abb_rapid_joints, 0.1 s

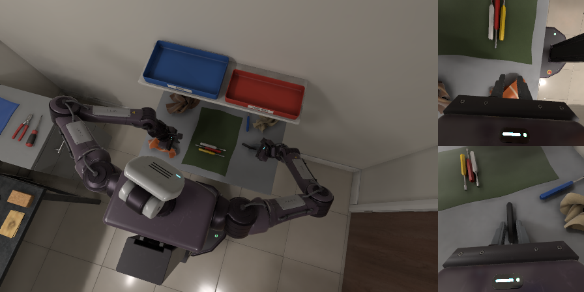R joints 58 62 -102 83 -25 26 35, 459 -246 776, 15 65 -74, 97 -23 0, 23. L joints 88 56 -119 123 -50 -11 59, 340 147 862, 0 -26 -97, -100 2 0, 26. Torso joints 778. Base. Camera 66 -163 2041, 27 8 -96, 27 -96 0
T_ROB_R: MoveAbsJ [58.3,62.1,-102.0,82.8,-24.9,25.8,35.2], vmax, fine, tool0;
T_ROB_R: g_MoveTo 23.0;
T_ROB_L: MoveAbsJ [87.7,56.0,-119.5,123.3,-49.9,-10.6,58.8], vmax, fine, tool0;
T_ROB_L: g_MoveTo 25.9;
Set_torso [777.7];
Set_base [0.0,0.0,0.0];

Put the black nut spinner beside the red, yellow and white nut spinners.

T_ROB_R: MoveAbsJ [58.3,62.1,-102.0,82.9,-24.9,25.8,35.2], vmax, fine, tool0;
T_ROB_R: g_MoveTo 16.0;
